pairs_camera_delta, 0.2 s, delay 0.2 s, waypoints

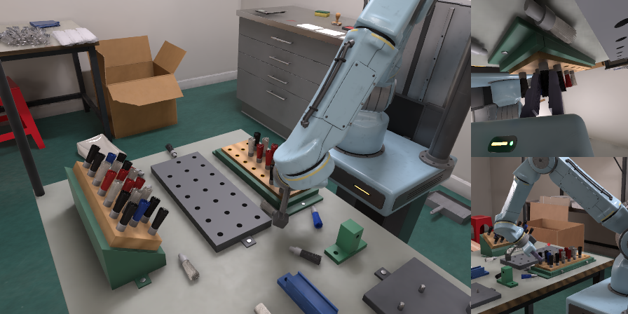R 101 57 756, -7 27 96, -100 -3 -6, 13. Base. Camera 1307, 3 -85 -53

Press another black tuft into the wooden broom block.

position x=+0 y=-1 z=-1 rotation rx=-0.2 ry=-0.4 rz=+0.4 grip=+12 | base forward=+0 left=+0 turn_left=+0.0
